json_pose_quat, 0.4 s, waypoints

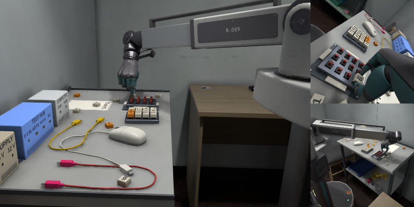R 381 -537 46, 0 0 -100, 38 92 0, 3, tips 15 30 121, 16 65 122, 7 32 70, -8 28 64, -18 31 56. Base. Camera 622 562 350, -28 -91 -29, -96 29 2
{"arm": {"position": [0.381, -0.537, 0.046], "rotation": [0.002, -0.196, -0.981, -0.002], "gripper": 0.003, "thumb": [0.015, 0.030, 0.121], "index": [0.016, 0.065, 0.122], "middle": [0.007, 0.032, 0.070], "ring": [-0.008, 0.028, 0.064], "little": [-0.018, 0.031, 0.056]}, "base": [0.000, 0.000, 0.000]}

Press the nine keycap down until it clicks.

{"arm": {"position": [0.382, -0.537, 0.051], "gripper": 0.011, "thumb": [0.015, 0.024, 0.121], "index": [0.016, 0.070, 0.122], "middle": [0.007, 0.032, 0.073], "ring": [-0.008, 0.028, 0.067], "little": [-0.018, 0.030, 0.060]}}
